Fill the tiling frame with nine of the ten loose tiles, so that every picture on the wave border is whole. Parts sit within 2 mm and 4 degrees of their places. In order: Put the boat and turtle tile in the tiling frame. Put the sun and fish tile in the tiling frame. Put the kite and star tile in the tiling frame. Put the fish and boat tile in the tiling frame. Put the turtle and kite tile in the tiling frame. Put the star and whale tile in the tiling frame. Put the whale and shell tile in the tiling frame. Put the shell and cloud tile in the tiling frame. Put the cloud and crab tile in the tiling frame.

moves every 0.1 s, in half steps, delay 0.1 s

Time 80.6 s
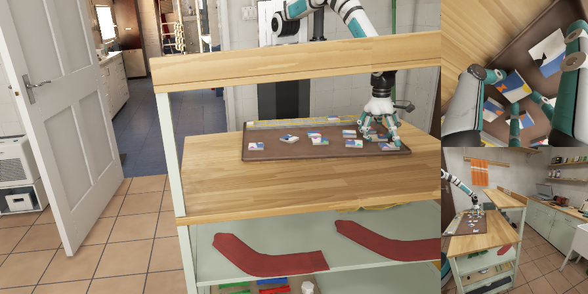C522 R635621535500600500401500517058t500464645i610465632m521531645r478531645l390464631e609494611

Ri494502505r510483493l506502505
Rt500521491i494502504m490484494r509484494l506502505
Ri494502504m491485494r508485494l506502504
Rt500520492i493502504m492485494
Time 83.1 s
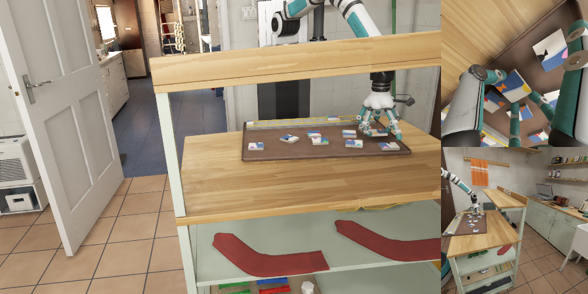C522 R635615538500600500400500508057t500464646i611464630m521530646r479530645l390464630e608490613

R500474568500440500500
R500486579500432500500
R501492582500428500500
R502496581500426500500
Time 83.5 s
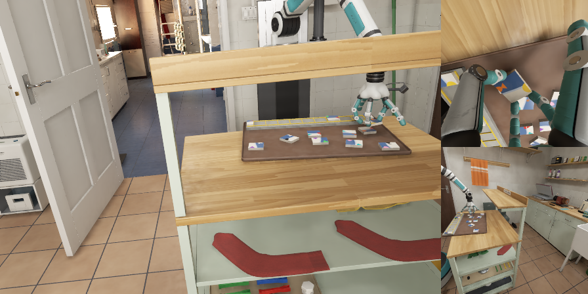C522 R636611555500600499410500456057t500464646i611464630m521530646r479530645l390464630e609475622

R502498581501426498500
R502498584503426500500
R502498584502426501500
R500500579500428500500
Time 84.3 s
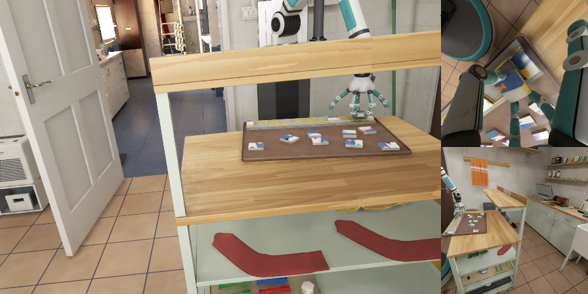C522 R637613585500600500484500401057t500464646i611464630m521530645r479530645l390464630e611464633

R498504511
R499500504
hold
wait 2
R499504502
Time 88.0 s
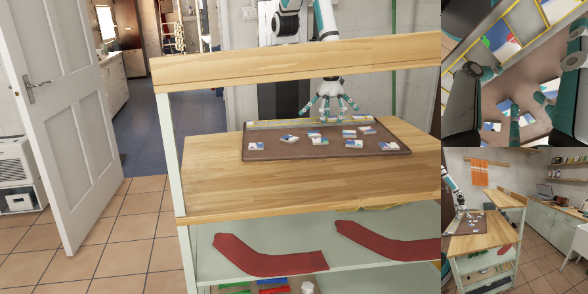C522 R597611569501600500489500401079t500453647i613463629m527538647r472538646l391465632e588464626

R393498456499502502500
R393498456499502502500
R395498457
R395500457499502502500
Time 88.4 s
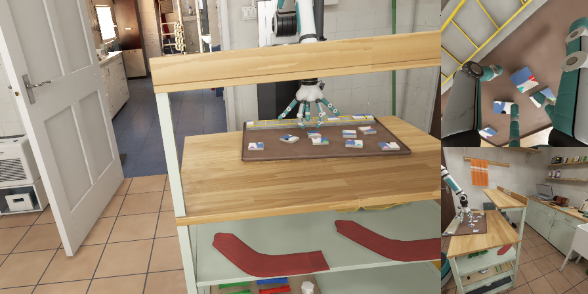C522 R574611559501600500488500401079t500453647i613463629m527538647r472538646l391465632e576468622

R394498454
R393498456500502500500
R395500457
R395504457499502502500
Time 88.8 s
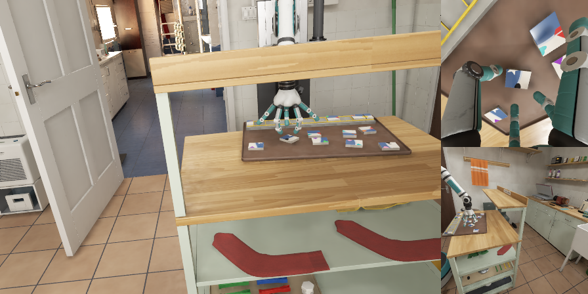C522 R554611551501600500487500401079t500453647i613463629m527538647r472538646l391465632e567473619

R397508457
R409512462499502502500
R427514469
R449512480
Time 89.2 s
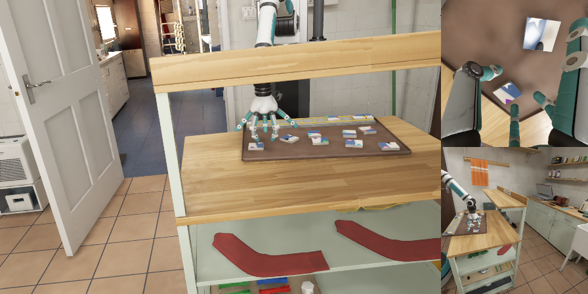C522 R532613541501600500485500401079t500453647i613463629m527538647r472538646l391465632e556484615

R469508490
R488504495
R497500500
hold
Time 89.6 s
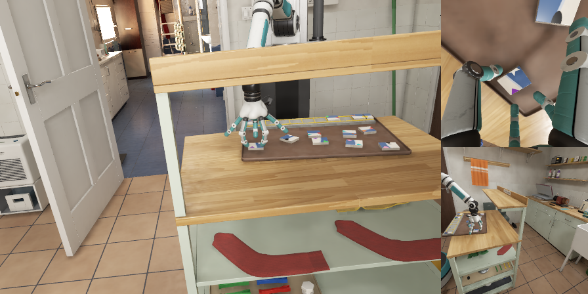C522 R524615538501600500485500401079t500453647i613463629m527538647r472538646l391465632e552490614

hold
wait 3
R503498500
hold
hold
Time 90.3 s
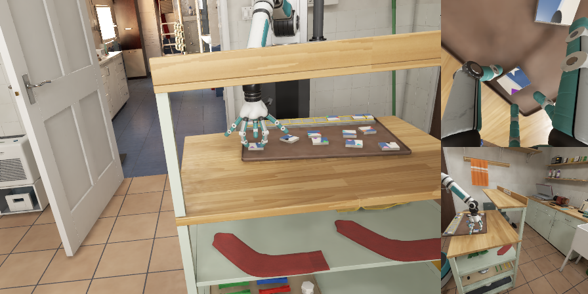C522 R524615538500600500485500401079t500453647i613463629m527538647r472538646l391465632e552490613

hold
R503508503500502500500t500504500m498497500r502497500
R504518501t500507500m496494500r504494500
R504520501500502500500t500510500m494491500r506492500
R502516501t500511500m494491500r506491500
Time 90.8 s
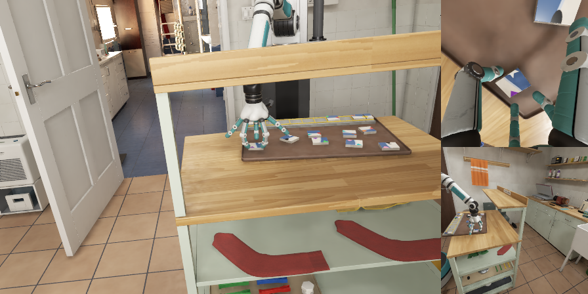C522 R525617538500600500484500401072t500456647i613463629m526536647r474536646l391465632e553491613

R499512502t500506500m497495500r503496500
R499508502t500505500m497496500r503496500
Rt500503499m499498499r501499499l497499497
R500502503t500508497i496501504m496494498r503495498l499499499
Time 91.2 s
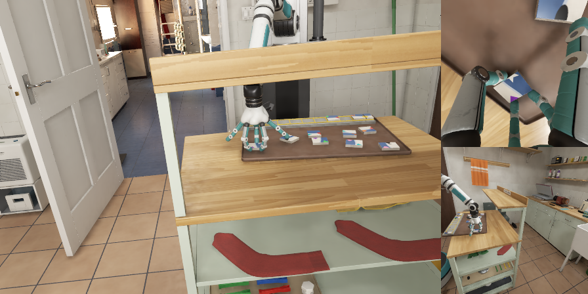C522 R525620538500600500484500401054t500466647i613463629m520528647r480528647l391465632e552493612

Rt500513494i494502505m493491495r506492496l502501502
Ri494502505r506492497l505502504
Rt500512495i494502505m493491496r505491497l506502505
Rt500513495i494502505m493489496r506490496l506502504
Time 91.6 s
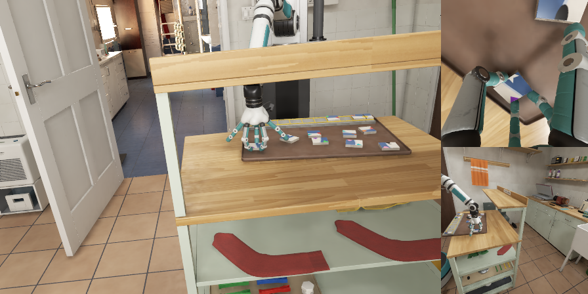C522 R525621538500600500484500401050t500468646i607465634m519527646r481528646l393465634e552493612

Rt500514494i494502505m493489495r506489495l506502504
Rt500515494i494502504m493488495l505501503
Rt500514494i495502503r506489496l506502504
Ri496501502l506502504
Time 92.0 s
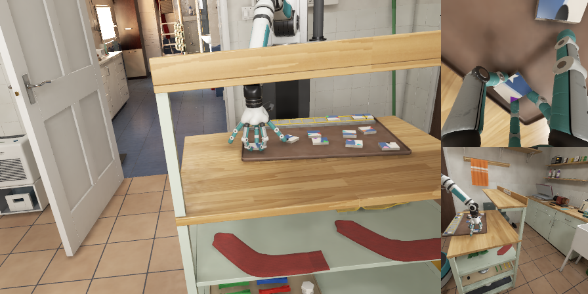C522 R525621538500600500484500401049t500468646i601467639m518527646r481527645l400468640e552493612

R500498503i495502503
R500494503i494502503m494488496
R502486504500498500500
R509474508500494500500t500513495i496501502m495490496r505491496
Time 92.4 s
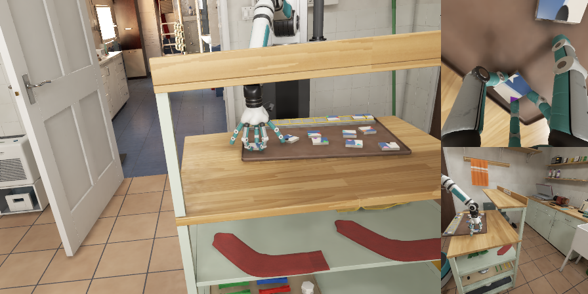C522 R525620538500600500484500401049t500468646i594469643m518527646r481527646l406469643e552493612

R518466516500486500500i496501502
R534462531500474500500t500512496r504491497
R551464549500462500500m496490496
R569474561500450500500
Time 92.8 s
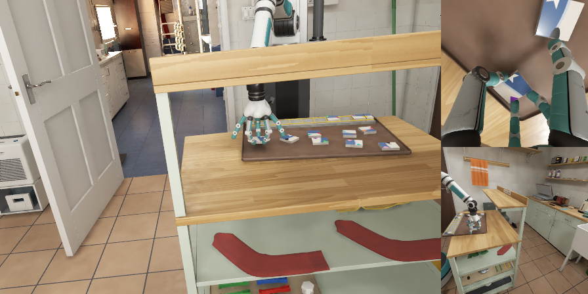C522 R529614541500600500495500400049t500468646i590471645m519526646r481527646l406470644e555485615

R579486571500440500500t500512495m496491497r504492497
R584494574500436500500t500511496m497492497r503493498
R582496576501438498500t500510496
R581498575501438498500
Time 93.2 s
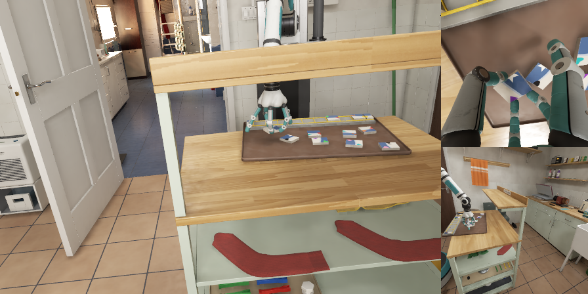C522 R546611556500600499537499407049t500467646i589471645m519526646r481527646l406470644e563472621

R581498575500438500500m497493497
R582498576500438500500m498493498r502494498
R582498576501438498500t500509497
R581498575503436500500
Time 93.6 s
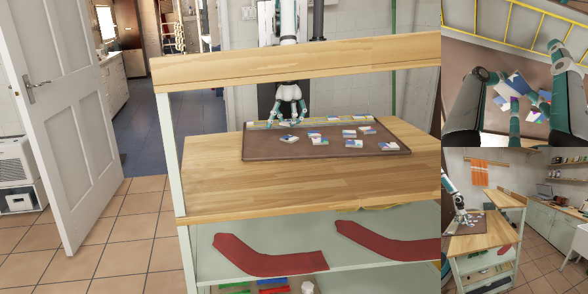C522 R564611572500600499575500434049t500467646i589471645m519526646r481527646l406470644e572463627

R579500573500438500500
R570508566501446498500
R557514554501456498500t500508497m498494498r501495498
R538512538501470498500
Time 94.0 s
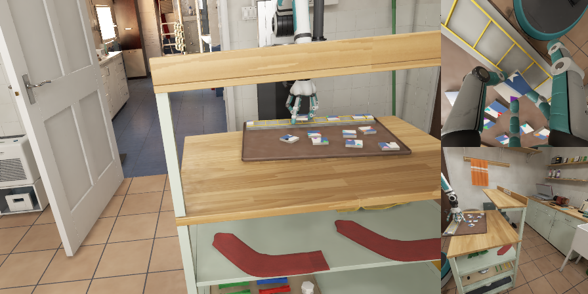C522 R581612587500600500597500474050t500467647i589471645m519526646r481527646l406470644e581458632

R522508524501482498500
R508502512500492500500t500509497r501494498
hold
R499498502
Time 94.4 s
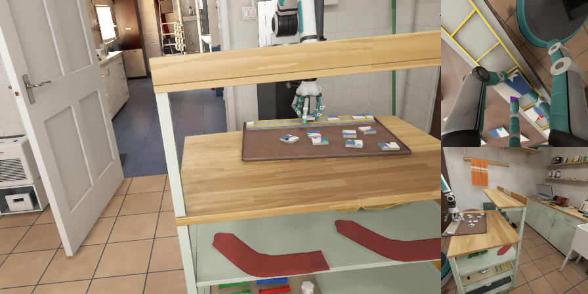C522 R587614593500600501600500490050t500467647i589471645m519526646r481527646l406470644e585458632

hold
hold
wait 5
R499506502
R500512503
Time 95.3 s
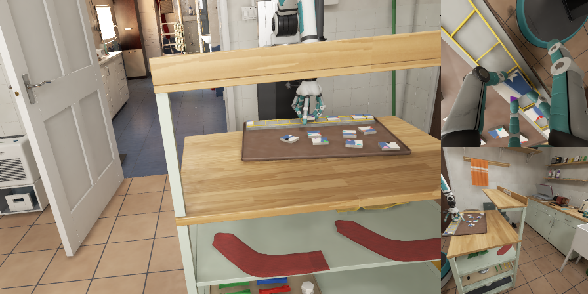C522 R587614593500600501600500490050t500467647i589471645m519526646r481527646l406470644e585458632

R500512503
R500508503498500499500
R499504502
R497502503
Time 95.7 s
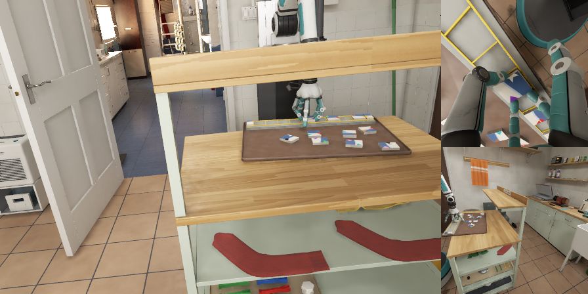C522 R588617593500600500600500490050t500467647i589471645m519526646r481527646l406470644e585459630

hold
hold
hold
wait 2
R499502502t500505498m499496499r501497499
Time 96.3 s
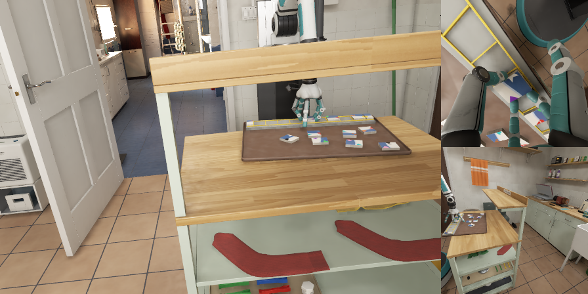C522 R588617593500600500600500490050t500467647i589471645m519526646r480526646l406470644e585459630

Rt500501500m500499500r500499500
Rt500499500m500501500r500501500
Rm501501500r499501500
R499492502t500499500m501501500r499501500
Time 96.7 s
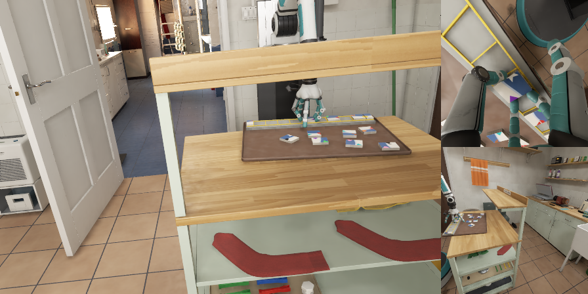C522 R588617593500600500600500490052t500465647i589471645m519527646r480527646l406470644e585460630

R499484502t500499500m501501500r499501500
R497476503t500495500i502500499m503504500r497504500l499500499
R497472503i512496493m504505500r497504500l490497493
R499476502i518494489l489496492
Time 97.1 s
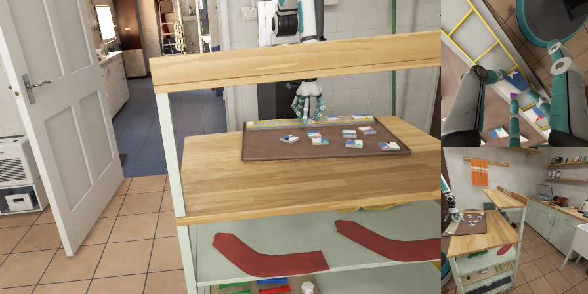C522 R588614593500600500600500490058t500462647i590471645m521530646r478530646l406470643e585458632

R499484502i517494488r498502501l488496491
R499492502i512496491l489496492
Ri507498494
Rl495498496
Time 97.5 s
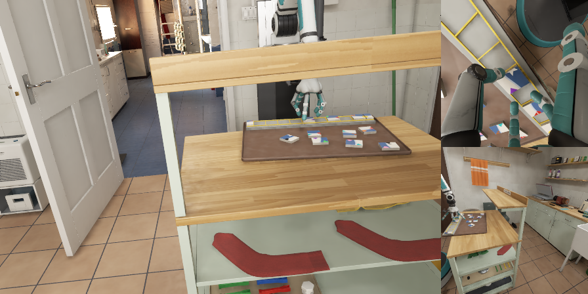C522 R588611593500600500600500490065t500460647i610464632m524533646r476532647l391465632e585456635

Ri501500499
R499498502i503499497l499500499
hold
hold
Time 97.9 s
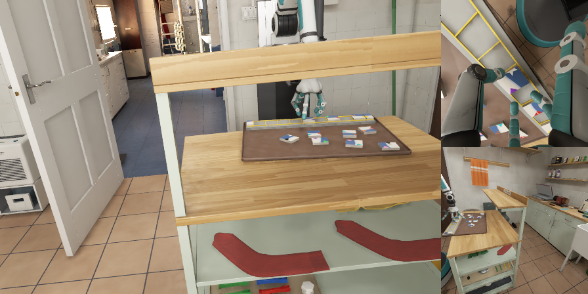C522 R588611593500600500600500490065t500460647i611464631m524533646r476533647l389464631e585456635

R505498497500492500500t500497500i503499497m502502500r499503500l497499497
R515498489500482500500t500493500m504505500r496505500
R530498478500468500500t500491500m506508500r495508500
R544498467500454500500t500492500r495506500l498499498
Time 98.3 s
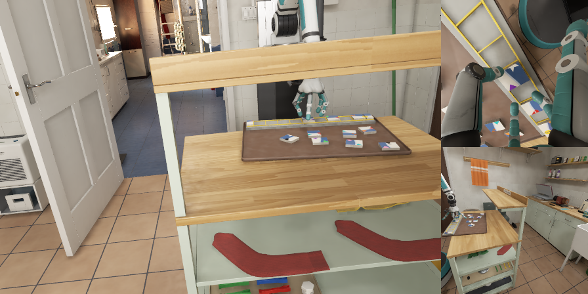C522 R590611591500600500600500500073t500455647i611464631m526536646r474536647l388464630e586456634

R559500456500440500500r497504500
R568500448500430500500l499500499
R572498446498426499500
R572498446500424497500
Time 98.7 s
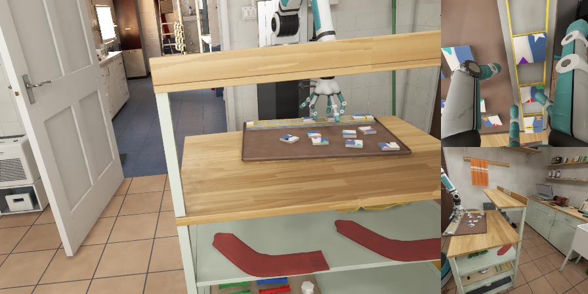C522 R604611580499600500589500546086t500449647i611464631m530541646r470541647l388463630e592460631

R572498446501424498500
R571498445500424500500l498499498
R571502445498424499500
R570508446498426499500
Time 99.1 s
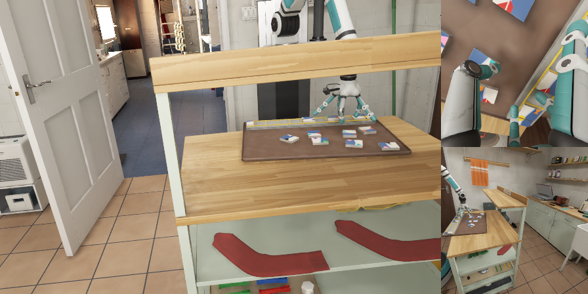C522 R620611568499600501549500587086t500449647i611464631m530541646r470541647l388464630e601466626

R562514456498436499500l500500499
R550514464498448499500
R533510473498462499500l499500499
R520508486498476499500l498499498
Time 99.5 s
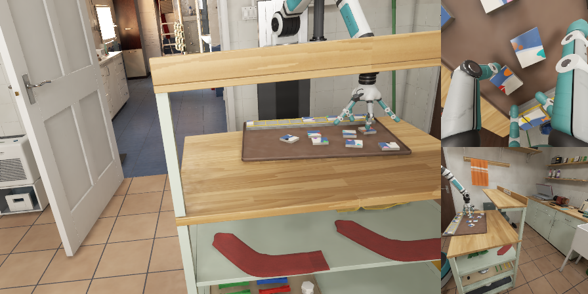C522 R633614558499600500506500600086t500449647i611464630m530541646r470541647l390464632e608475622

R510504495
Rl497499497
hold
hold
hold
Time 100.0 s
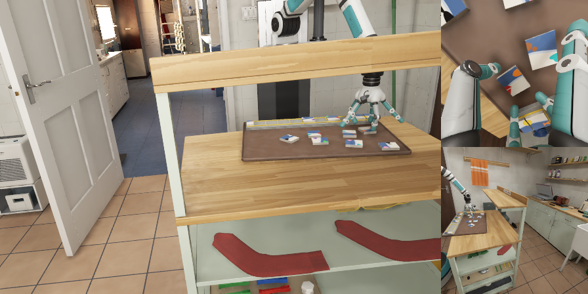C522 R635615557500600500499500600086t500449647i612464630m530541646r470541647l389464631e609477620

R497506503t500504500i501500499m498498500r502497500l498500498
R497516503t500508500m496495500r504494500
R499520502t500510500m494492501r506492500
R499518502t500511499i502499498m493491500r507491499
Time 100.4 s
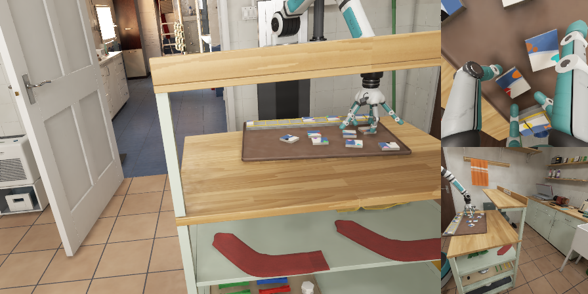C522 R635618557500600500499500600077t500454647i611464631m528538646r473537647l390465632e609478620

R499512502t500506500m497496500r503496500
R497506503t500504500m497496500r503496500
Rt500504499m498497499r502498499l498499498
Rt500511496i498501501m494492497r506493497l500499500
Ri494502505l504501503
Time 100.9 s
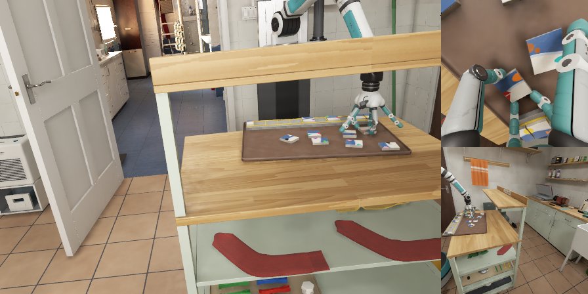C522 R635620557500600500499500600061t500462647i612464630m523532647r477531647l390465632e610480619

Rt500510496i493502506m494492497r505492497l506502505
Rt500512496i495502504m494490497r505490497l506502505
Rt500514495i497501502m493489496r506489496l506502505
Ri497501502l505502504
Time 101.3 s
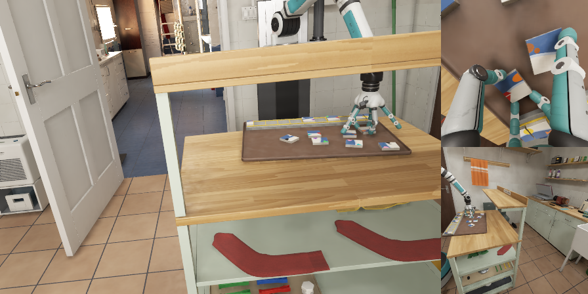C522 R635621557500600500499500600059t500464646i603466638m522531646r479531646l395466636e610480619

Rt500513495i496501503
Ri495502503r505490497
Ri496501502
R499500502i507498495l495498496
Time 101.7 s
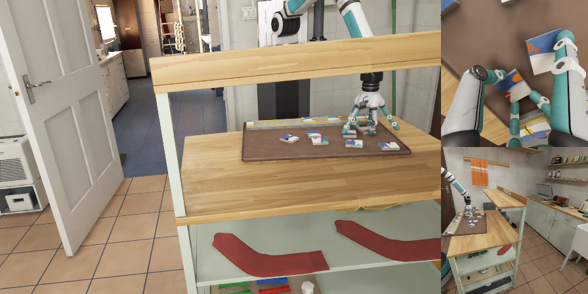C522 R635621557499600500499500600058t500464646i601467639m521531646r479531646l400468640e610480619

Ri508497494m494490497
Ri509497493l495498496
Ri506498495l495498496
Ri503499498
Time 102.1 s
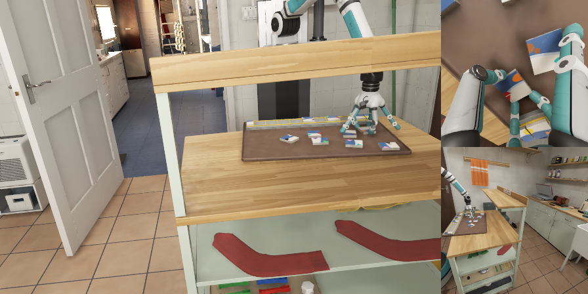C522 R635621557500600500499500600058t500464646i609465633m522531646r479531646l397466638e610480619

Rl495499496
Ri499500501l495499496
hold
hold
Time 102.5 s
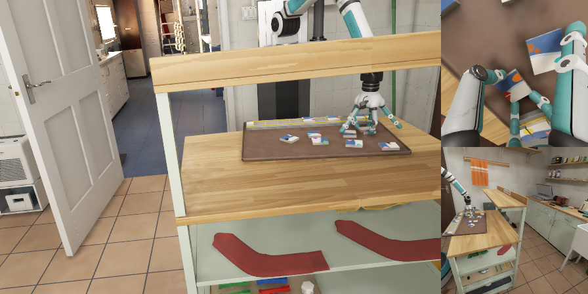C522 R635621557500600500499500600058t500464646i610464632m522531646r479531646l391465633e610480619

hold
R499494502
R499486502500502500500
R497474503500508500500
R496466507500516500500
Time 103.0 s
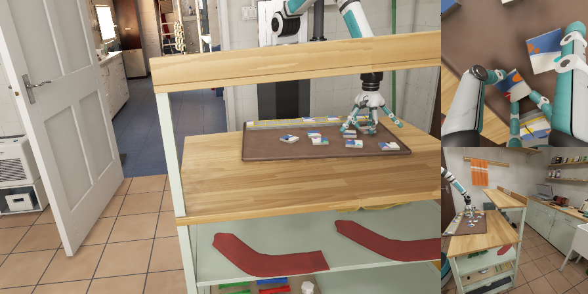C522 R635620557499600500500500600058t500464646i610464632m521531646r478531646l390465632e610480619

R494462513500532500500
R493466518500548500500
R493474523500564500500
R491484526500574500500
